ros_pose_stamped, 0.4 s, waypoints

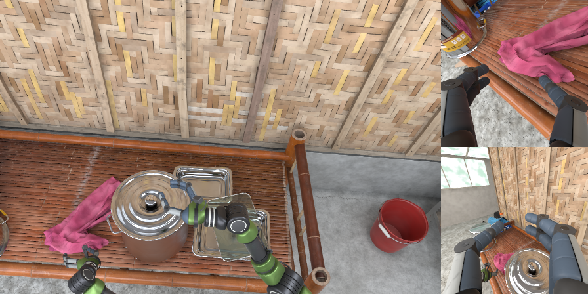R 450 495 694, 59 81 4, 81 -59 0, 35, tips 0 -27 146, 12 26 147, -12 26 146. L 430 896 130, 53 63 -57, 54 -77 -34, 84, tips 0 51 146, 12 -50 147, -12 -50 147. Camera -176 384 1783, 60 -3 -80, 4 -100 7
right_pose: {position: {x: 0.4502, y: 0.4952, z: 0.6940}, orientation: {x: -0.619, y: -0.312, z: -0.642, w: 0.327}}
right_gripper: {position: 0.0352}
right_thumb: {thumb_x: 0.0000, thumb_y: -0.0267, thumb_z: 0.1458}
right_index: {index_x: 0.0115, index_y: 0.0258, index_z: 0.1469}
right_middle: {middle_x: -0.0115, middle_y: 0.0255, middle_z: 0.1462}
left_pose: {position: {x: 0.4302, y: 0.8958, z: 0.1301}, orientation: {x: -0.866, y: -0.192, z: -0.367, w: 0.280}}
left_gripper: {position: 0.0842}
left_thumb: {thumb_x: 0.0000, thumb_y: 0.0510, thumb_z: 0.1457}
left_index: {index_x: 0.0115, index_y: -0.0503, index_z: 0.1469}
left_middle: {middle_x: -0.0115, middle_y: -0.0504, middle_z: 0.1466}

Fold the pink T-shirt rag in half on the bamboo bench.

right_pose: {position: {x: 0.4502, y: 0.4952, z: 0.6941}, orientation: {x: -0.619, y: -0.312, z: -0.642, w: 0.327}}
right_gripper: {position: 0.0348}
right_thumb: {thumb_x: 0.0000, thumb_y: -0.0264, thumb_z: 0.1457}
right_index: {index_x: 0.0115, index_y: 0.0265, index_z: 0.1466}
right_middle: {middle_x: -0.0115, middle_y: 0.0258, middle_z: 0.1466}
left_pose: {position: {x: 0.4892, y: 0.8876, z: 0.1110}, orientation: {x: -0.837, y: -0.418, z: -0.297, w: 0.191}}
left_gripper: {position: 0.0848}
left_thumb: {thumb_x: 0.0000, thumb_y: 0.0513, thumb_z: 0.1456}
left_index: {index_x: 0.0115, index_y: -0.0501, index_z: 0.1466}
left_middle: {middle_x: -0.0115, middle_y: -0.0509, middle_z: 0.1464}
